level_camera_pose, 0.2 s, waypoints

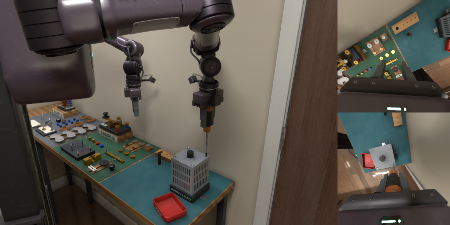R 135 354 821, 1 100 0, 77 -1 63, 29. L -159 401 1070, 0 100 0, 24 0 -97, 44. Base. Camera 647, 0 36 93, 100 1 0
R534589455501600500577499563029 L460600517500600500524500403044 B500500500

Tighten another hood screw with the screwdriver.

R534589455500600500590500543000
